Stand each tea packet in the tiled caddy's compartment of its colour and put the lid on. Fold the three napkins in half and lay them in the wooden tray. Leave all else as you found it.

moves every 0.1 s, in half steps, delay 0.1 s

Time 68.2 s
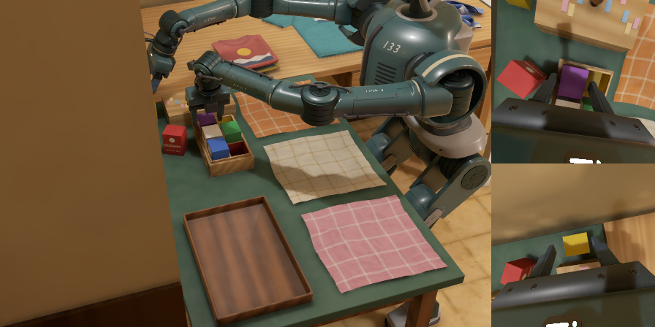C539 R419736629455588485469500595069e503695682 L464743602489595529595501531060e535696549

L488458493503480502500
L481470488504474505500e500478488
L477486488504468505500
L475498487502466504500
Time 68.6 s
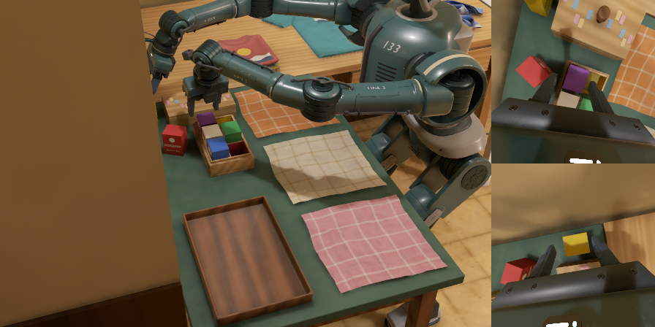C539 R419736629455588485469500595069e503695682 L461735600482594530588502547060e535692547

L476502490502466504500
L476502490504468505500
L475502487504468505500
L475504487503466502500
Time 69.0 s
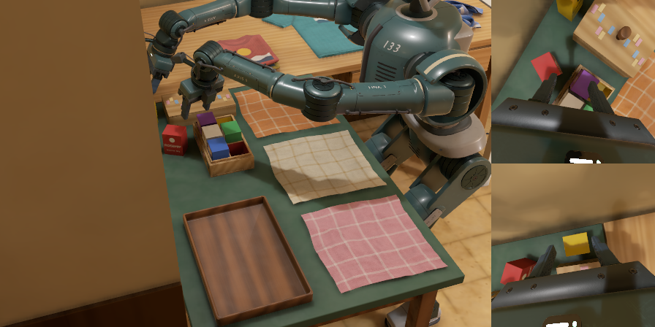C539 R419736629455588485469500595069e503695682 L455735597472592526573503568060e535693546

L476502490503466502500
L476502490504468505500
L475502487504468505500
L475504487502468504500
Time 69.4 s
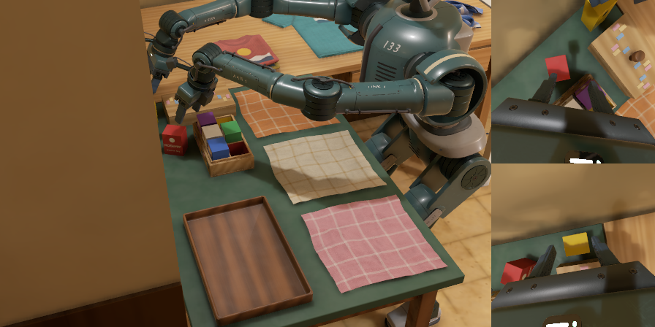C539 R419736629455588485469500595069e503695682 L450736595465591522556502583060e535693547

L476504490502468504500
L477502491502470504500
L482502491502474504500
L485500493502480504500
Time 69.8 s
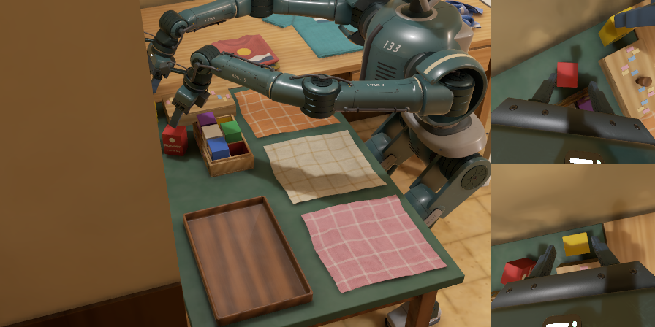C539 R419736629455588485469500595069e503695682 L445736592458590513532501595060e535693551

L487500494502484501500
L490502496502488501500
hold
L499500497500498500500
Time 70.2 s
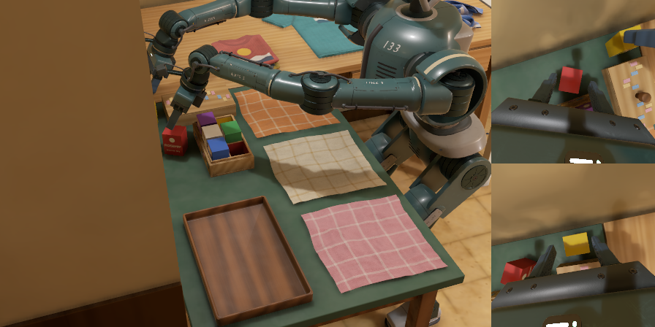C539 R419736629455588485469500595069e503695682 L442737591455589510522500598060e535693554

hold
hold
hold
L499506502e501494503
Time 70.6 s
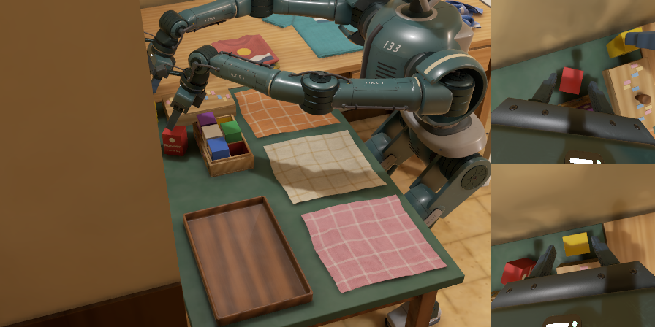C539 R419736629455588485469500595069e503695682 L442737591455589510521500598060e535693554

L500510500
L498516499
L498524499
L500530500
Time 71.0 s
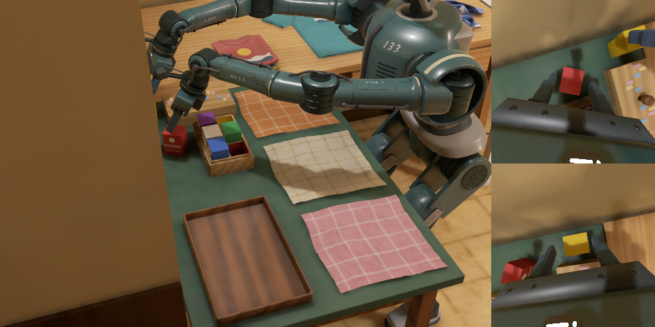C539 R419736629455588485469500595069e503695682 L442739591455589510521500598060e535693554

L500530500
L499526497
L499522497
L500516500
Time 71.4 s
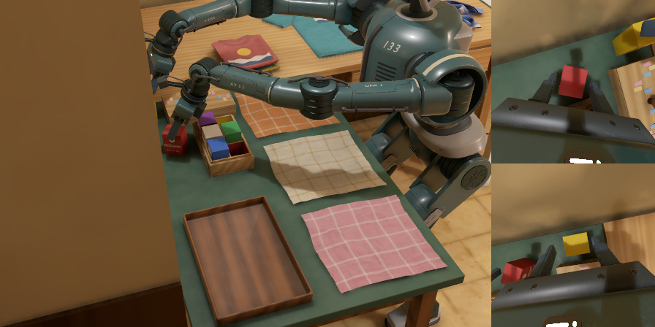C539 R419736629455588485469500595069e503695682 L442746591455589510521500598060e535697553

L500510500
hold
hold
L500500500500500500497
L500500500500500500496
